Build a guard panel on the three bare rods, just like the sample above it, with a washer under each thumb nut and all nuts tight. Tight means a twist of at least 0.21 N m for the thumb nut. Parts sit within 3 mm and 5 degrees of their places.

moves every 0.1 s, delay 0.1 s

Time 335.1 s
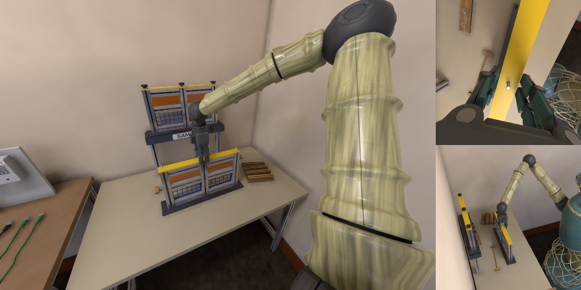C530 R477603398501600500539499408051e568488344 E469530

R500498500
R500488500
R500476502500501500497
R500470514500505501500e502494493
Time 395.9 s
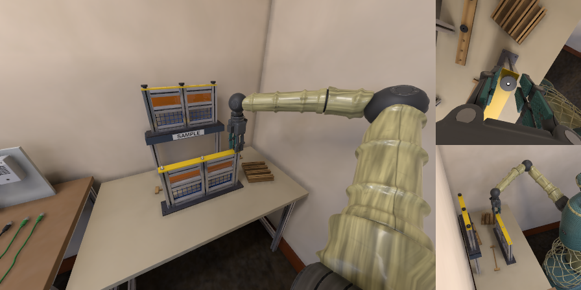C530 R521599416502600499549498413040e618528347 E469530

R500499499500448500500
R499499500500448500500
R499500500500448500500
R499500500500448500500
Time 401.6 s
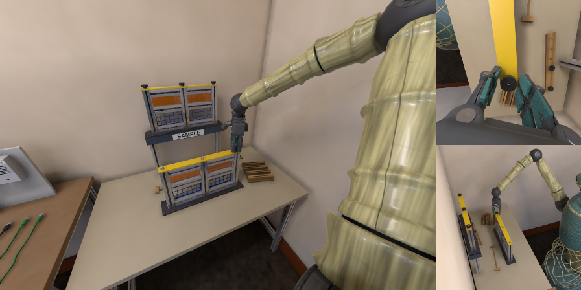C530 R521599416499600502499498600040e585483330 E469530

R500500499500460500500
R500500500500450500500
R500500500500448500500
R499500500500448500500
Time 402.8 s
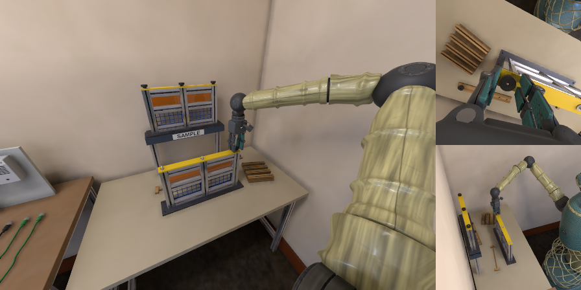C530 R521599416499600498412498452040e613516342 E469530

R499500499500448500500
R499499499500448500500
R499500499500448500500
R500500500500448500500
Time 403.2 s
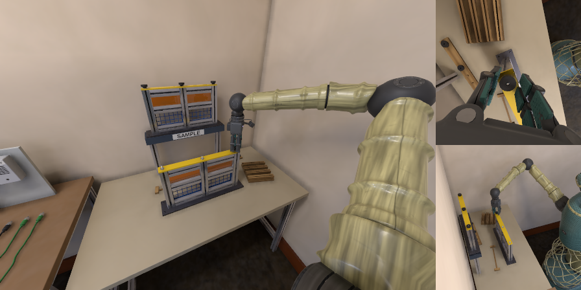C530 R521599416501600498483498402040e616523345 E469530

R500500500500448500500
R500499500500448500500
R499499499500448500500
R499500499500448500500
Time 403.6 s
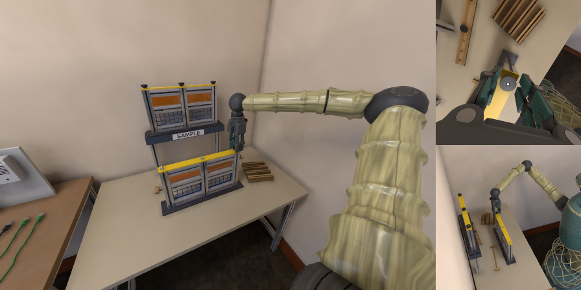C530 R521599416502600499558498418040e618529347 E469530

R499500499500448500500
R499500500500448500500
R500499500500448500500
R500499499500448500500
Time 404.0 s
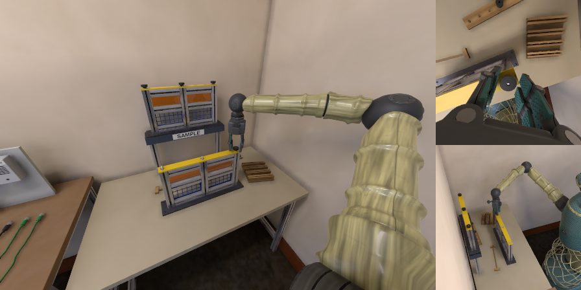C530 R521599416502600501599498484040e620534348 E469530

R499500499500448500500
R499500500500456500500
R499499500501468500500
R500500499501482500500
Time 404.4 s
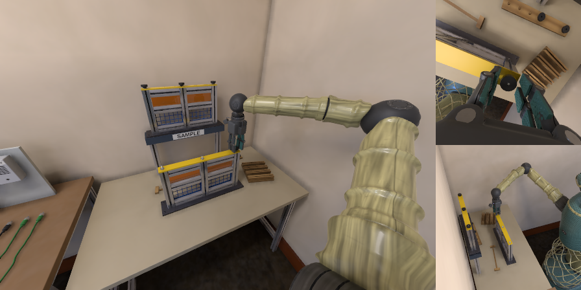C530 R521599416501600502587498550040e621538348 E469530

R500500499500493500500
hold
R499499500
R499499499500500500480
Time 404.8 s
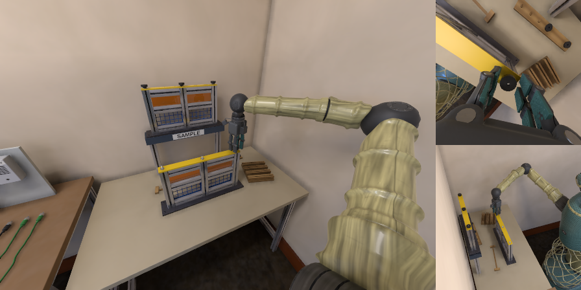C530 R521599416500600502573498568040e622539348 E469530

hold
hold
hold
R499500500500505500500
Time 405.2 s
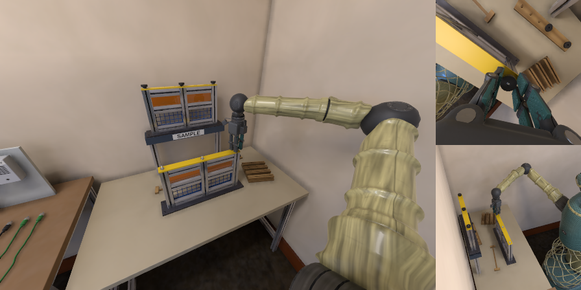C530 R521599416500600502573498568029e622539348 E469530

R499500500500513500500
R499500500500525500500
R500500500500539500500
R499500500500549500500
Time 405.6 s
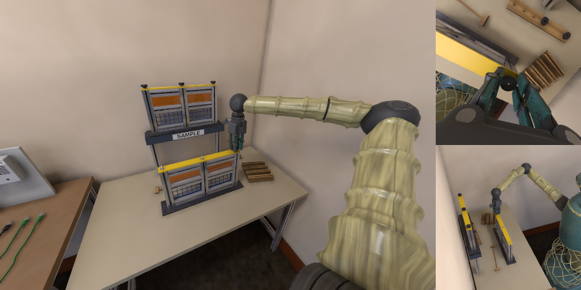C530 R521599416501600502585498552029e621538348 E469530

R500500500500552500500
R500500500500552500500
R500500500500552500500
R500499499500552500500
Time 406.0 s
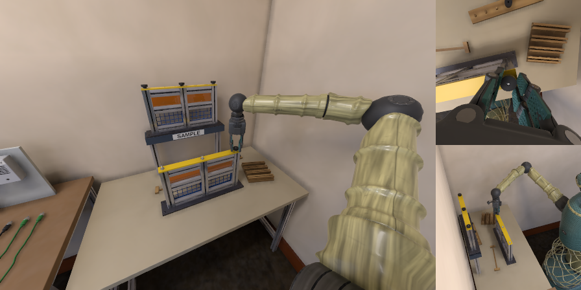C530 R521599416502600501599498488029e620534348 E469530

R500499499500552500500
R500499499500552500500
R500499499500552500500
R500499499500552500500e493484496
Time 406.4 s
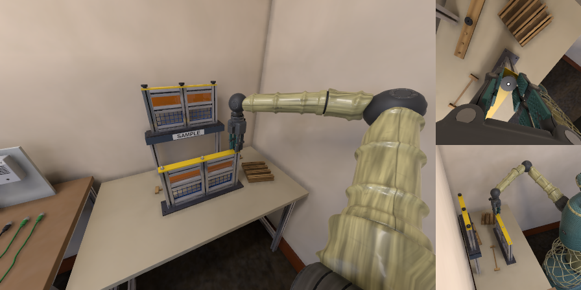C530 R521599416502600499554498416029e618529347 E469530

R500499499499552500500
R500499499499552500500
R500499498499552500500
R500499498499553499500
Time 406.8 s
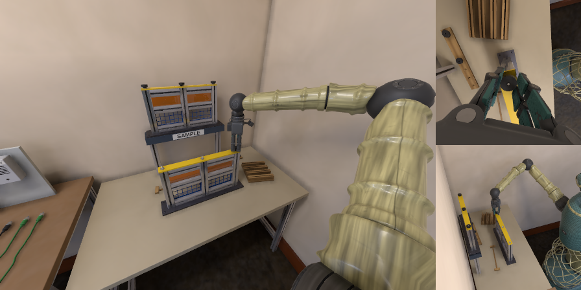C530 R521599416501600498487498401029e616523345 E469530

R499499498499554499500
R499499498499555500500
R499499498500555500500
R498499498500555500500
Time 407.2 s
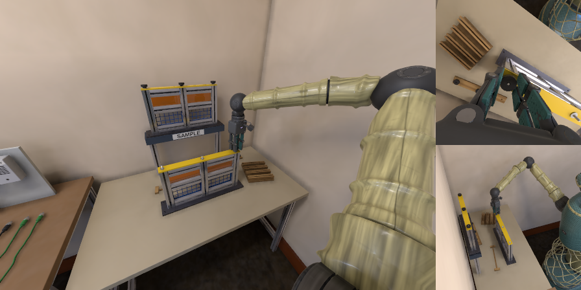C530 R521599416499600498414498449029e613515342 E469530

R498499498500554500500
R498499498500554500500
R498499498500554500500e479470488
R498499499500555500500
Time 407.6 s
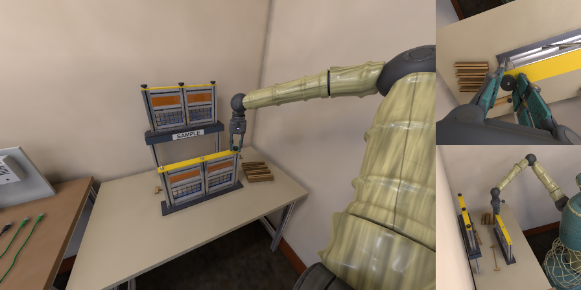C530 R521599416498600500404498529029e607505338 E469530

R498499499500555500500
R498499499500554500500
R498499499500543500500
R498498499500529500500
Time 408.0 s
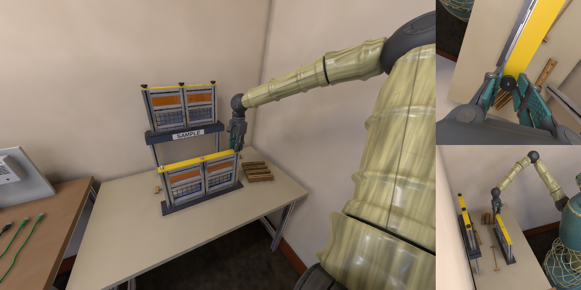C530 R521599416498600501455498589030e596492333 E469530

R498498499500521500500
R498498499500518500500
R499498499500516500500
R499498499500513500500
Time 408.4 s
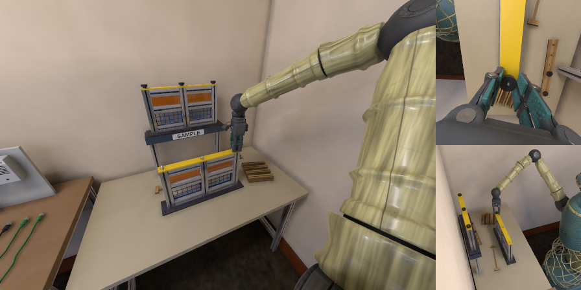C530 R521599416499600502484498599029e589486331 E469530

R499498499500508500500
hold
hold
hold
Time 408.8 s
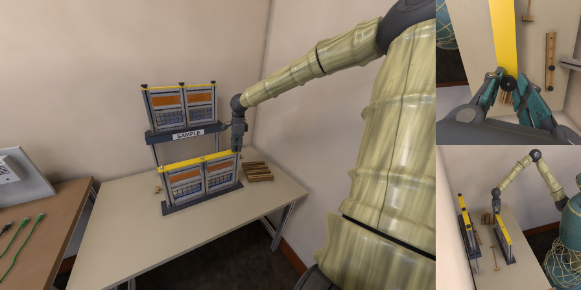C530 R521599416499600502498498600029e587484330 E469530

R499498499500507501500
R499498499500514501500
R499498499500515500500
R499498499499512499500
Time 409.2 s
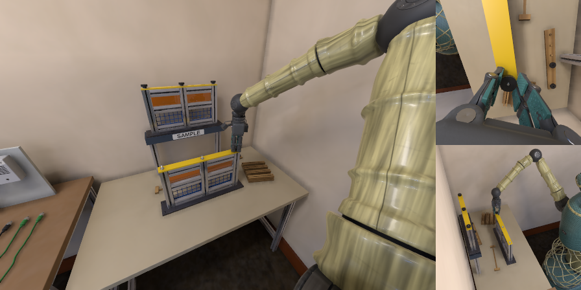C530 R521599416498600503506498600029e585483330 E469530

R499498499500507500500
R499498499500503500500
hold
hold
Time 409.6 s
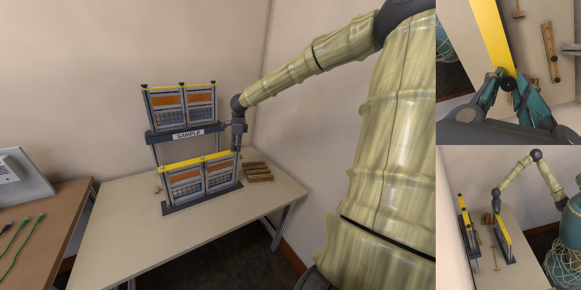C530 R521599416499600502519498598029e582481329 E469530

hold
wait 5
R499498499500501500514
R499498499500501500511
R499497499
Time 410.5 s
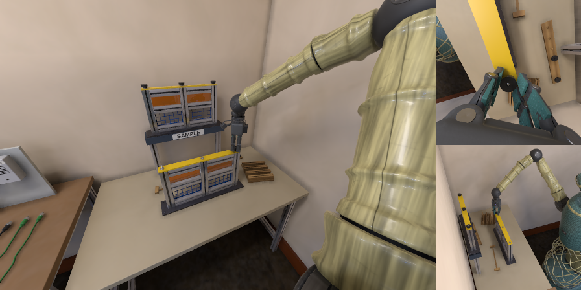C530 R521599416499600502520498598030e582481329 E469530

hold
R500499500
R500490500
R500480502500499500500
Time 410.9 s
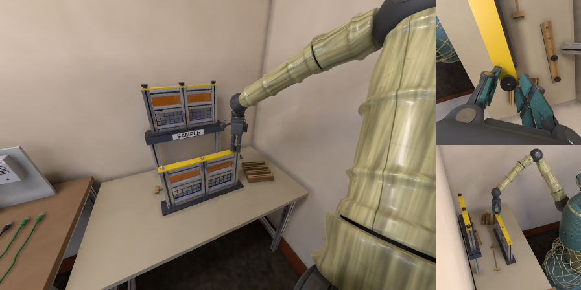C530 R521598416499600502520498598040e582481329 E469530

R503480513500493500500
R507488526500486500505
R509498535499483500500
R508504536500482500503
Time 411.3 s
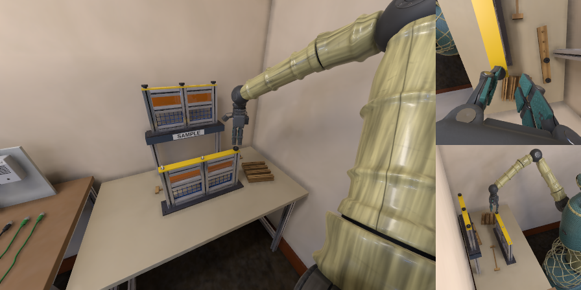C530 R523591424499600502506498600044e585483330 E469530

R507509534500482499500
R507511531501482499500
R507515530501482500500
R508519529500482500500
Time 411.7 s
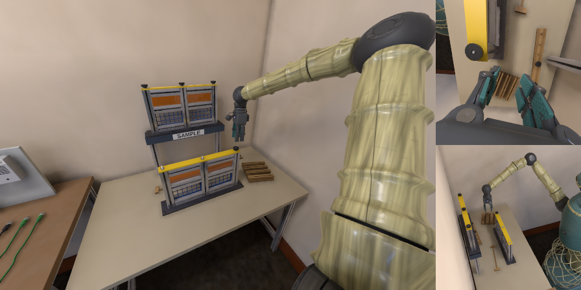C530 R527594437499600501482499598043e588493341 E469530

R506522528500483499500
R505525526501482499505
R505526524501482500500
R506527524501482500500
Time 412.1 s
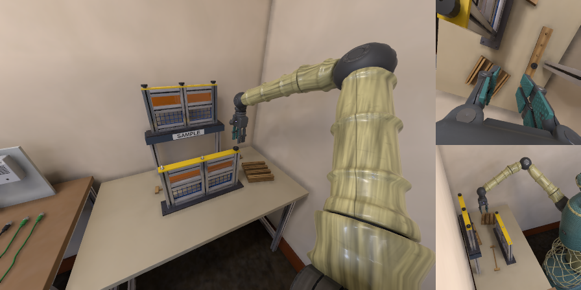C530 R530605450500600500453499588047e588504351 E469530

R506529524501482500497
R505530524501482500500
R505529524500482500500
R505528524500483500500
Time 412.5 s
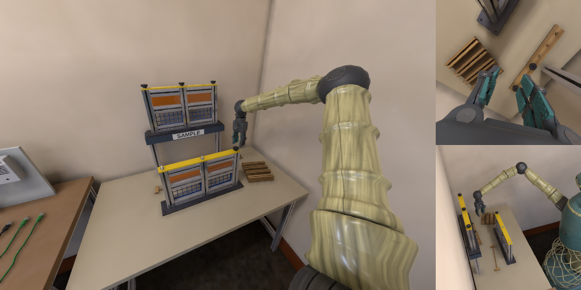C530 R533618461500600500431500572045e587516360 E469530

R505528524501482500500
R506528524501482500500
R506528524501482500505
R505529524501482500500
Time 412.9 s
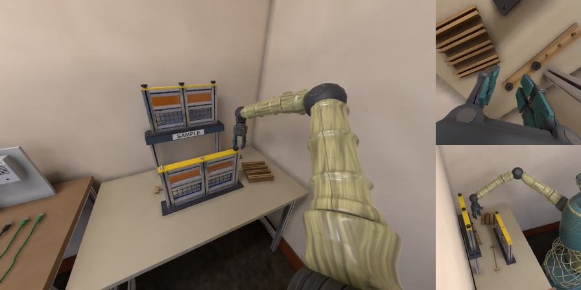C530 R536630472500600499414500551046e583529368 E469530

R505529524501482500500
R505528524501482500500
R505527523501483500500
R504525521501485500500
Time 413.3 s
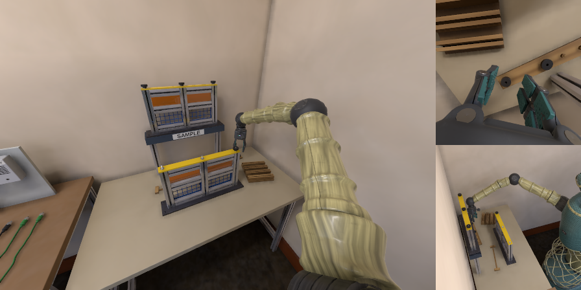C530 R539643483500600499403500526050e578542376 E469530

R502519516501488500500
R501512511501491500503
R500505505501495500500
R498501501501499500497
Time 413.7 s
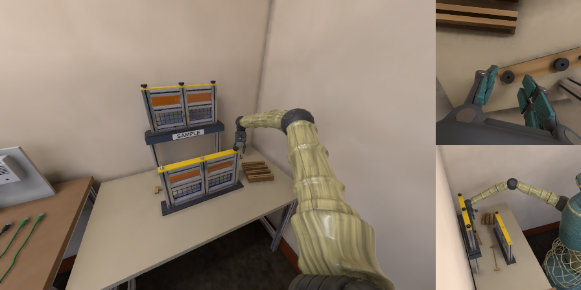C530 R541651489500600499400500509053e573552380 E469530

hold
R499498499500500500500
hold
hold
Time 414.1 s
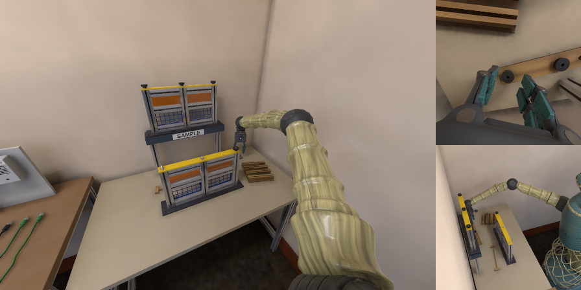C530 R541651489500600500400500509048e573553380 E469530

R500499500
hold
R500502500
R500508501
R500515501
R499520501
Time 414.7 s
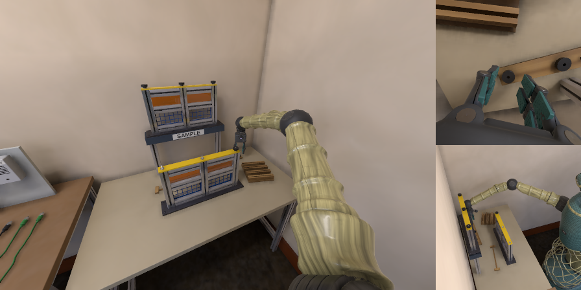C530 R541652490500600500400500509048e572554381 E469530

R499518501e494507502
R500513500501500499500
R500507499
R499503499
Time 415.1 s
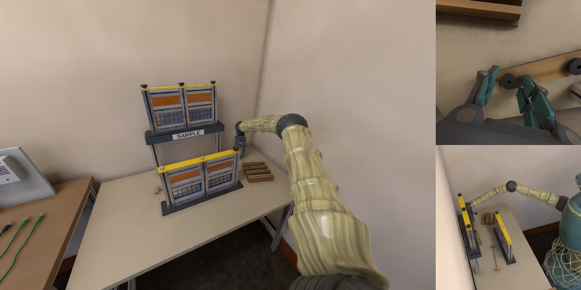C530 R541661490500600500400500509048e570558382 E469530

hold
hold
R499498499500499500472
hold
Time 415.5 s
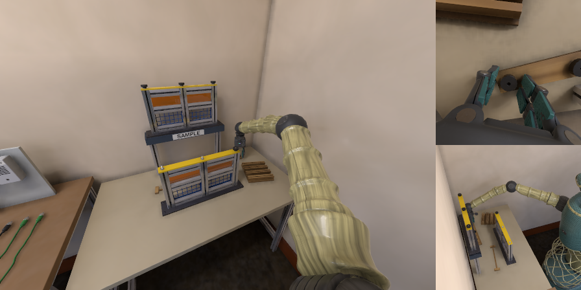C530 R541662490501600500400501509048e570558382 E469530

hold
hold
hold
hold
R500489499
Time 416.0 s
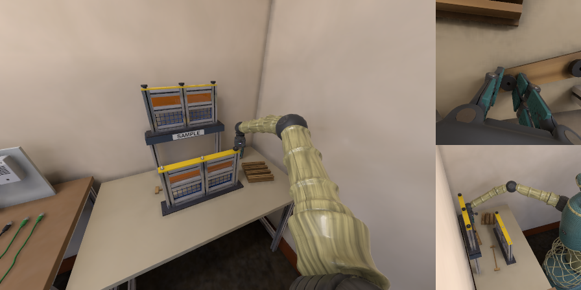C530 R541662490500600500400501508028e570558382 E469530

R499478498
R496468489500495500500
R492463478500490500500
R490460471500486500500
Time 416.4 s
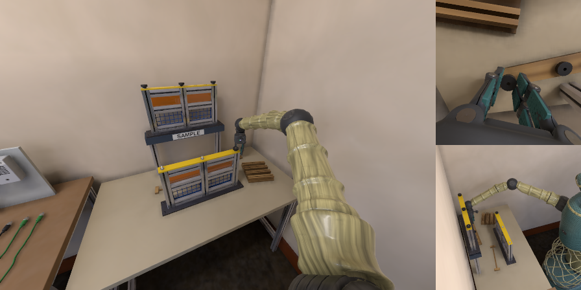C530 R539652487500600501400500503028e573553380 E469530

R488460468499484500500
R488461466499483500500
R489462466499483500500
R489461465499483500500
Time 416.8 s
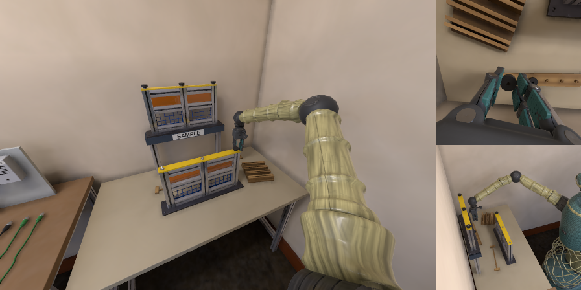C530 R535637475500600501402501483028e584539372 E469530

R488460465498483500500e519477481
R487460465498483500500e517479482
R488461466499483500500e517481482
R488461466499482500500e517484483
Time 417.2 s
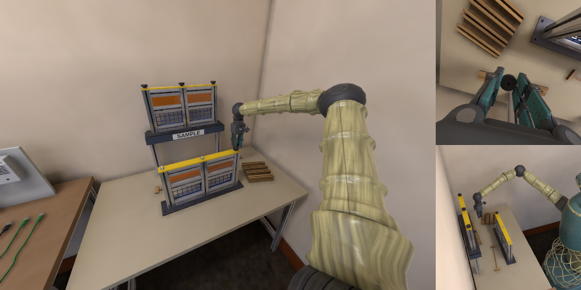C530 R529618459500600501411500455028e594528363 E469530

R487461465499482500500
R485464465499483500500
R483467464499482500500
R479472462499482499500
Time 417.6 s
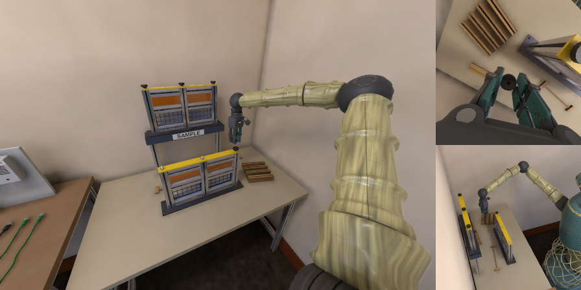C530 R524603446499600501423500436028e601522355 E469530

R474477461499482500500
R470484460499482500500
R468490460499482500500
R466494461499482500500
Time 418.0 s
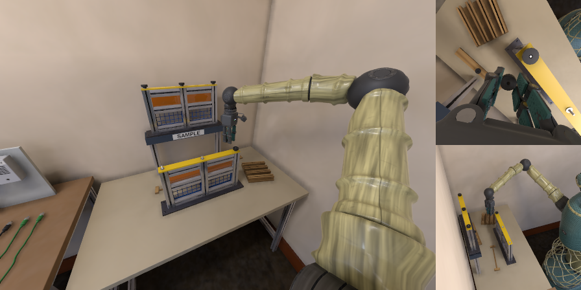C530 R513594430500600501443501418028e603518351 E469530

R464496461499483500500
R463497460499483500500
R464498461499483500500
R466498463499484501500
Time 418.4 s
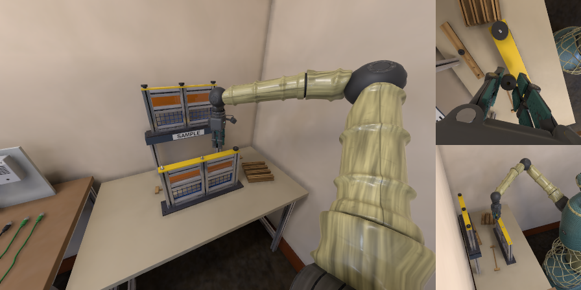C530 R496592411500600501470501405028e599514351 E469530

R469499466499485501500
R475499474499488500500
R483499482499492500500
R491499491
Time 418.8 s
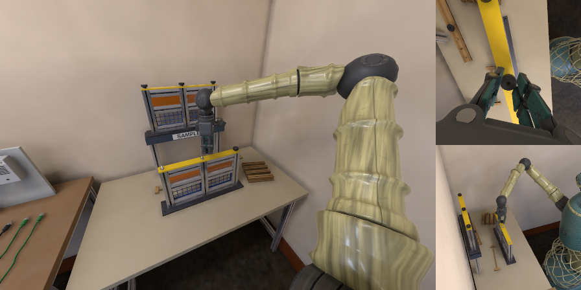C530 R484591399500600500489500401028e593510352 E469530

R497499497500499501500
hold
hold
R491502500500500498500
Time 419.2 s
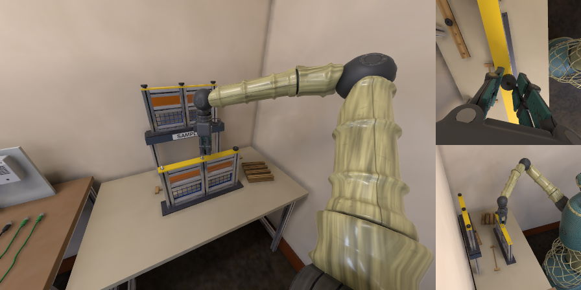C530 R482591397499600500491500400028e592510353 E469530

R484504501500500497500
R487506501
R495507500500500499500
R500504500
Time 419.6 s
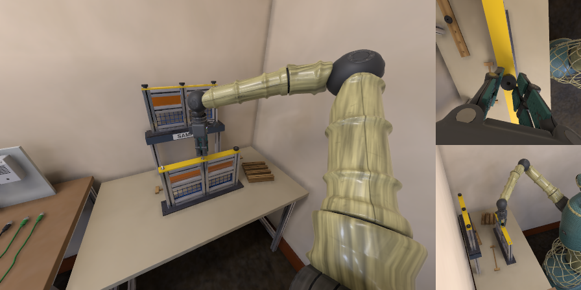C530 R478593398503600500491500400028e587508354 E469530

hold
hold
R499500499
hold
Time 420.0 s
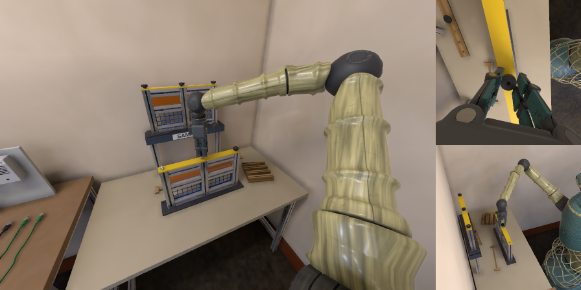C530 R478594398503600500491500400028e585508355 E469530

hold
R500502499
R500504499
R500505499
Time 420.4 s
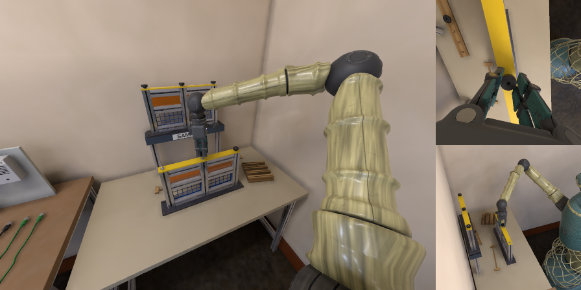C530 R478594398503600500491500400028e585508355 E469530

R500506500
R500508500
R500507500
R500505500
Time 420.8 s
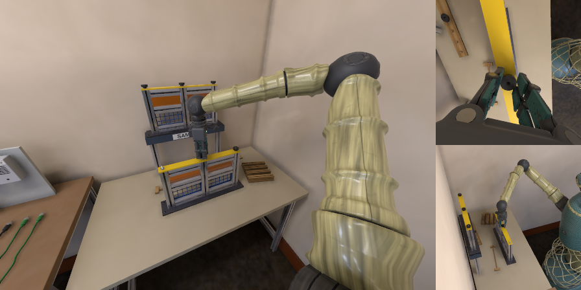C530 R478597398503600500491500400029e585509356 E469530

R501503500
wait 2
R501503500500509500500
R501503500500519500500
R501503500500533500500
